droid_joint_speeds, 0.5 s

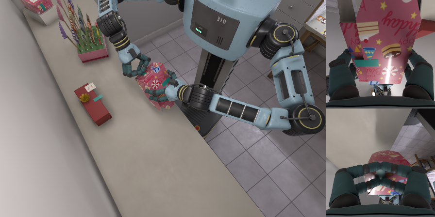R joints 77 62 -69 119 -72 75 57, 414 -116 1069, -1 54 -84, -100 3 3, 0, tips 19 -7 108, 19 7 108, -19 7 107, -19 -7 107. L joints 72 51 -80 121 -71 38 53, 395 -31 1053, 0 -86 -50, 100 0 0, 112, tips 20 61 130, 19 -67 130, -19 -66 131, -19 61 131. Torso joints 729. Base. Camera 683 261 1680, -31 -30 -90, -67 75 -2

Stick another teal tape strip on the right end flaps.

[0.02, 0.02, 0.02, 0.00, 0.03, 0.03, -0.01, 1.00, 0.000, 0.000, 0.000, 0.000, 0.000, 0.000, 0.000, 0.000, 0.000, 0.000, 0.002, 0.001, 0.00, 0.00, 0.00, 0.00, 0.00, 0.00, 0.00, 0.14, 0.000, 0.000, 0.000, 0.000, 0.000, 0.000, 0.000, 0.000, 0.000, 0.000, 0.000, 0.000, 0.000, 0.000, 0.000, 0.000]
